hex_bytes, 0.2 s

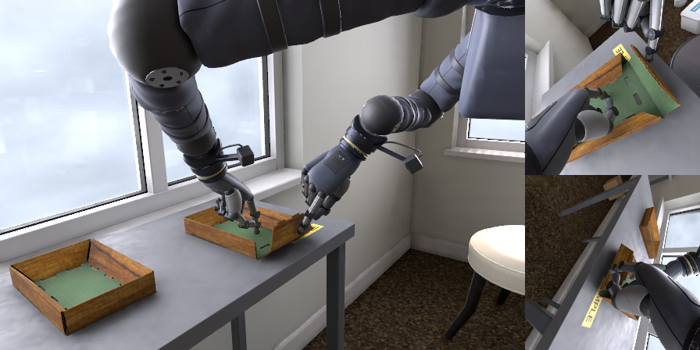R 102 277 762, -21 83 51, -78 18 -60, 0, tips 33 78 95, 34 109 122, 5 40 64, -10 37 59, -22 38 55. L -68 314 736, -10 99 -13, -59 -17 -79, 0, tips 32 -78 95, 20 -113 120, 5 -40 64, -10 -37 59, -22 -38 54. Camera 1115, -1 25 97, 100 4 0

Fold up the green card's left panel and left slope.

79D8138168058767F6FFF8008008007F88037F38008008008008008008008008008007FF800800800800FFF80080080080F80D80B800800800800800800800800800
